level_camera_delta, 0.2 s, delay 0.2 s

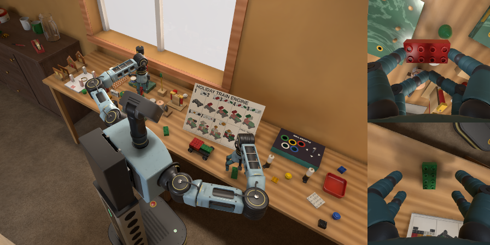R 302 1082 711, 0 100 0, -97 0 22, 78, tips 18 -47 131, 19 47 131, -19 47 131, -19 -47 131. L -235 1029 1264, -1 100 2, 14 -1 99, 56, tips 19 33 130, 19 -39 131, -19 -5 124, -19 5 124. Base. Camera 1163, 2 73 69, 100 -3 0

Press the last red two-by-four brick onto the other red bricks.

R500500500500500500499t500500500i500500500m500500500r500500500 L594499397498514499486t500463485i500556474m500521486r500479486 B500500500
